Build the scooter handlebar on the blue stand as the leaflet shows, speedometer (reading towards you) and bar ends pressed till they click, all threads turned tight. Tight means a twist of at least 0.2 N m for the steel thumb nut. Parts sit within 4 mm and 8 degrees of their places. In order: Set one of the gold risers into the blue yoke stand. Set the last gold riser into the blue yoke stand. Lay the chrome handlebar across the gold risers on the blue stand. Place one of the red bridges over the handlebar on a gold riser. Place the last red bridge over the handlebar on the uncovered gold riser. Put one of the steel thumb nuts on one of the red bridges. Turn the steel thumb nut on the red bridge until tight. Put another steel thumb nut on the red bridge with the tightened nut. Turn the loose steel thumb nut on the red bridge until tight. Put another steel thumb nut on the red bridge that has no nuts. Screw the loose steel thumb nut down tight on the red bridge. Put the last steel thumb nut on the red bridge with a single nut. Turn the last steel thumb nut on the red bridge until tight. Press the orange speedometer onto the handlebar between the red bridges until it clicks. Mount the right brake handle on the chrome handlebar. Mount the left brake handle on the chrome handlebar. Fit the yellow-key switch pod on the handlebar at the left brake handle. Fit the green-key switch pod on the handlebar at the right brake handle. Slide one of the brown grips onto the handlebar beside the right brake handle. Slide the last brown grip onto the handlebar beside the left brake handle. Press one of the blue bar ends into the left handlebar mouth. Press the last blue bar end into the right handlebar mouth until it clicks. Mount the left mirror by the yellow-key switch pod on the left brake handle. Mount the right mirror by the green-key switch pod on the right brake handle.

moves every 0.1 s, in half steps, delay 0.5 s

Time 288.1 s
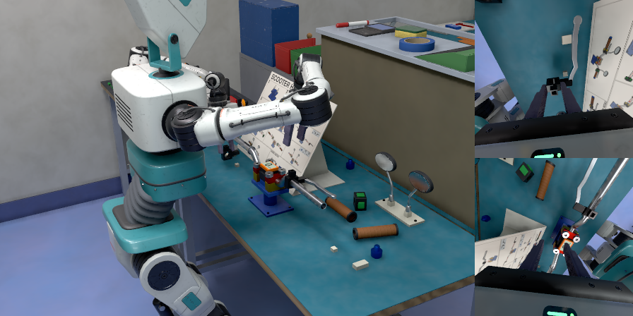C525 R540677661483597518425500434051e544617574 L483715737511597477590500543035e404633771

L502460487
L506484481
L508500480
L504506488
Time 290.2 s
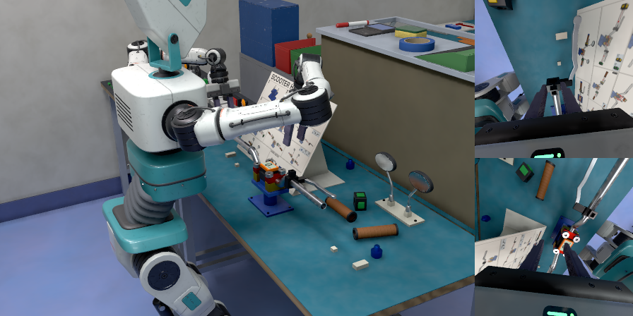C525 R540677661483597518425500434051e544617574 L486694736512596476590500543035e405629771

L518500465
L524500450
L527500443
L529498440500500500500
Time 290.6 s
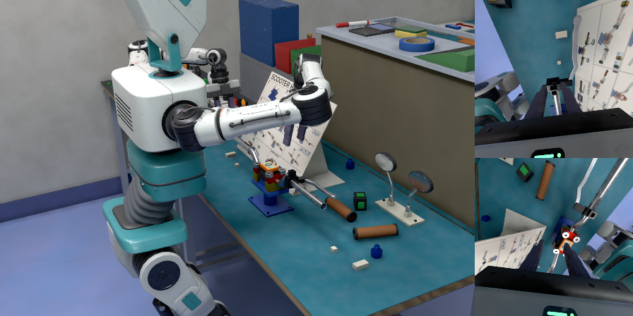C525 R540677661483597518425500434051e544617574 L486694735512596476590499543035e406628771

L529498440
L529498440
L529500440e562482490
L529500440e565480485
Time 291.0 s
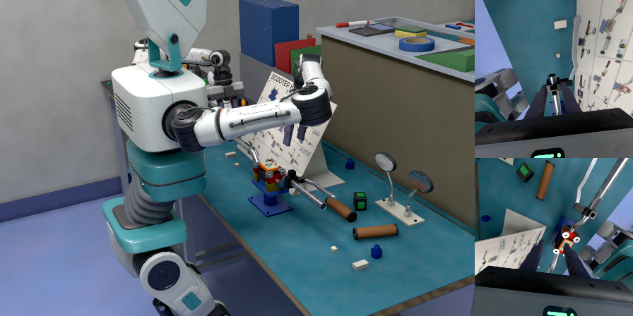C525 R540677661483597518425500434051e544617574 L491695725512597477590500543035e415627772

L529498442
L528498444
L524500450
L517500463
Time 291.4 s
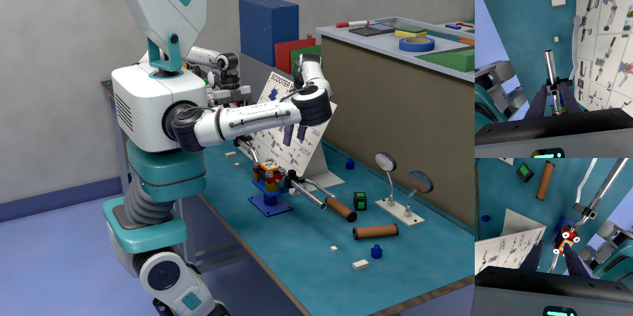C525 R540677661483597518425500434051e544617574 L497694712511597477590500543035e429623771

L511498475
L509498482
L508500487
L504500492
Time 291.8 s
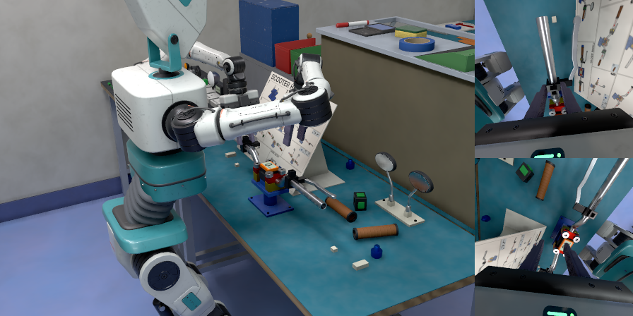C525 R540677661483597518425500434051e544618574 L503694699511597477590500543035e442621767

hold
hold
hold
L500500500500500500500
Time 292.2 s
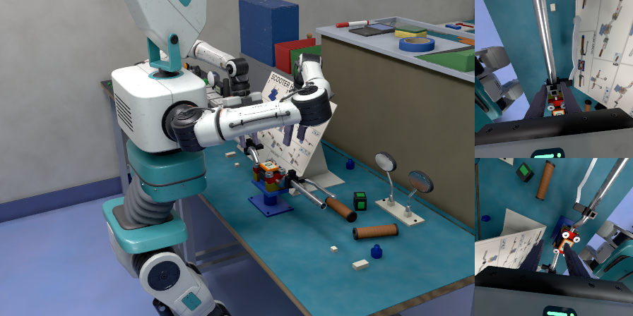C525 R540677661483597518425500434051e544618574 L505694695511597477590500543035e447620765

hold
hold
hold
hold
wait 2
